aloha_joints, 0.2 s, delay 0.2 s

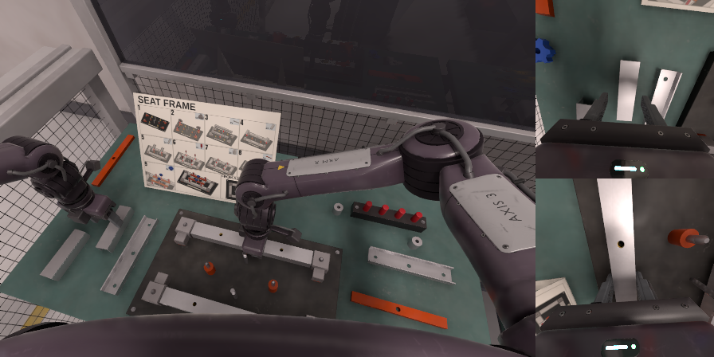R joints 75 3 -112 86 -66 -14 95, 371 39 27, 0 0 -100, -98 21 0, 36. L joints 87 71 -123 86 -54 1 -83, 418 470 43, 0 0 -100, -15 -99 0, 60. Torso joints 883. Base. Head 3 56. Camera 127 6 712, 56 2 -83, 4 -100 0
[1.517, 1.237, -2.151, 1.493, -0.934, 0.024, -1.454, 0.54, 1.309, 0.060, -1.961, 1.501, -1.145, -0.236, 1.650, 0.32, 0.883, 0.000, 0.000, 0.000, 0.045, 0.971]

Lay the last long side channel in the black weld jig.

[1.492, 1.223, -2.152, 1.485, -0.910, 0.021, -1.446, 0.54, 1.309, 0.060, -1.959, 1.500, -1.147, -0.234, 1.649, 0.44, 0.883, 0.000, 0.000, 0.000, 0.044, 0.971]
